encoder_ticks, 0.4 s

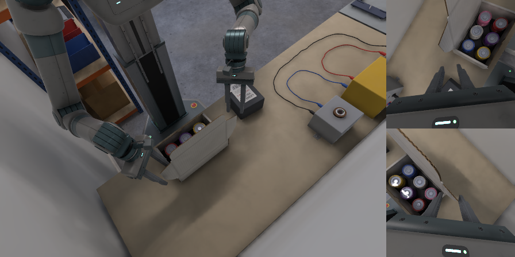R joints 2 23 -6 121 33 -95 -17, 502 -255 152, 32 23 -92, 62 -79 2, 52. L joints 13 29 -42 126 27 -89 2, 459 105 144, 30 -26 -92, -78 -62 -8, 40. Torso joints 916. Base. Camera 818 -243 908, -45 19 -87, 60 79 -14
2073,2310,1975,3429,2423,962,1855,52,2192,2374,1572,3480,2353,1033,2065,40,916,0,0,2048

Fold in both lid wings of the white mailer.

2073,2310,1976,3429,2423,962,1855,52,2336,2383,1538,3387,2544,1001,1864,40,916,0,0,2048
